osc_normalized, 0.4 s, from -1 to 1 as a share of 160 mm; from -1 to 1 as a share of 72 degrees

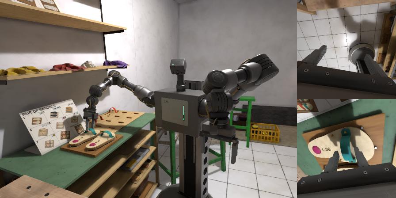R 485 -513 75, 28 10 -95, -90 -31 -30, 44. L 456 439 191, 0 0 -100, 0 -100 0, 110. Base. Camera 1094 709 568, -70 -68 -22, -69 72 -5

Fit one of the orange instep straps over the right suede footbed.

[0.001, -0.001, 0.189, 0.000, 0.000, 0.000, 0.20, 0.000, 0.000, 0.000, 0.000, 0.000, 0.000, -1.00, 0.000, 0.000, 0.000]
